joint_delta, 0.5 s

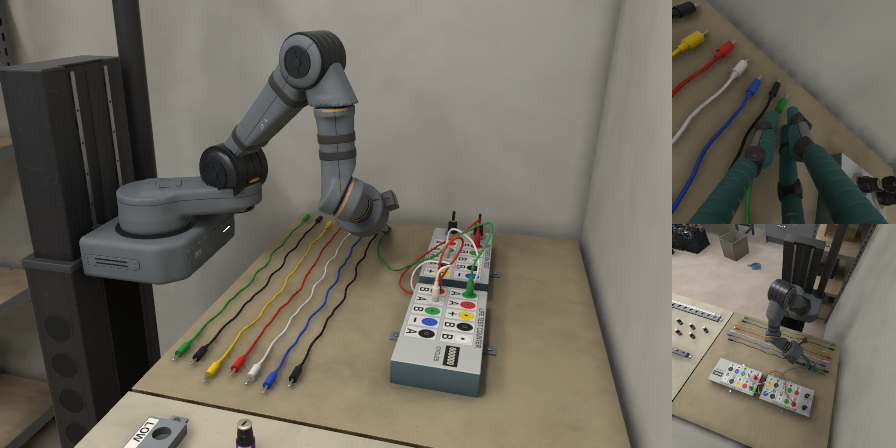R joints -27 45 34 140 56 72 -101, 469 248 860, 11 86 -50, 11 49 86, 14. Torso joints 641. Base. Camera 670 -971 1340, -23 90 -36, 97 25 1

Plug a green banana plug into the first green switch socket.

R448505557448519500540500 B500500500
